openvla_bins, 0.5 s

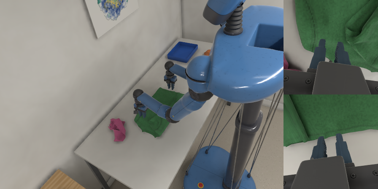R 247 -60 1811, 15 72 68, -84 -27 48, 22. L 8 157 1638, 14 71 69, 84 29 -47, 22. Base. Camera 2086, -16 -72 -68

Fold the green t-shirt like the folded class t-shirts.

70 87 148 131 125 131 61 93 124 104 132 122 133 60 128 128 128
